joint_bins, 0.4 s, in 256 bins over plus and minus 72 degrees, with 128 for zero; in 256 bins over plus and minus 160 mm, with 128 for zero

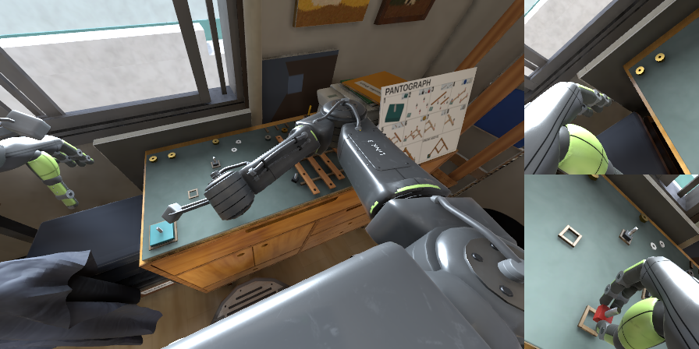R joints 85 21 -95 132 47 -103 107, 361 -24 58, 0 -3 -100, 100 0 0, 15, tips 15 31 124, 24 62 125, 6 61 125, -10 43 56, -22 41 51. L joints 69 58 -40 125 66 -102 52, 440 251 206, 0 0 -100, -100 0 0, 96, tips 15 12 123, 21 -106 124, 4 -106 125, -13 -107 122, -28 -104 102. Torso joints 356. Base. Head -21 51. Camera 93 -26 499, 58 -23 -78, -36 -93 0

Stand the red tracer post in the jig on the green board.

131 123 125 117 141 131 121 1 128 128 128 128 128 128 128 128 128 128 128 128 128 128 128 128 128 128 128 128 128 128 255 128 128 128 128 128 128 128 128 128 128 128 128 128 128 128 128 128 128 128 128 128
